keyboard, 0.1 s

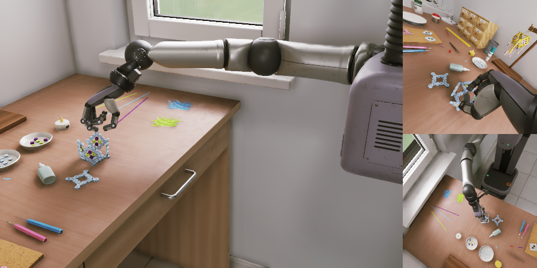R -247 465 914, 1 91 -41, -100 0 -2, 3, tips 15 27 90, 15 50 91, 5 37 62, -8 34 55. Camera 535, -1 46 89, 100 3 0

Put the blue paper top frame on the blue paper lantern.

> a1 r5 s6 i1 e3 z21 thumb -1 -5 -2 index -2 7 -1
